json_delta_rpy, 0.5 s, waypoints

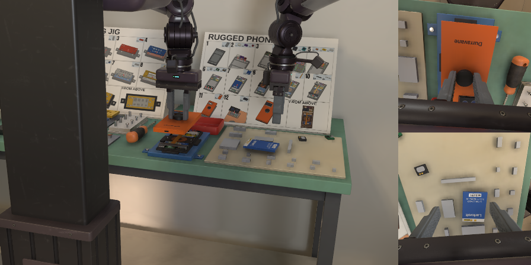R 464 -302 951, 0 0 -100, -100 0 0, 84. L 420 -45 938, 1 0 -100, 0 100 0, 28. Base. Camera -723 -377 1283, 92 22 -31, 24 -97 2

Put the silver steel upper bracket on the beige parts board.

{"right": {"position": {"x": -2.8, "y": 121.3, "z": -4.0}, "rotation": {"roll": -0.3, "pitch": -0.1, "yaw": 0.1}, "grip": 0.11}, "left": {"position": {"x": -5.4, "y": 131.5, "z": 15.3}, "rotation": {"roll": 0.2, "pitch": 0.1, "yaw": 0.1}, "grip": 0.00}, "base": {"forward": 0.0, "left": -0.1, "turn_left": 0.0}}
